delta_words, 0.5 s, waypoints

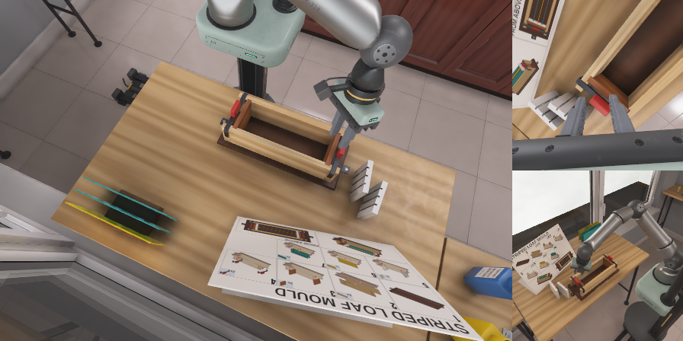R 200 531 271, -5 96 -26, -34 23 91, 31. Base. Camera 701, 1 94 33, 100 -1 0

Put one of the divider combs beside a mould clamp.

R right 58 down 2 near 30 ccw 30 tipleft 14 B500500500
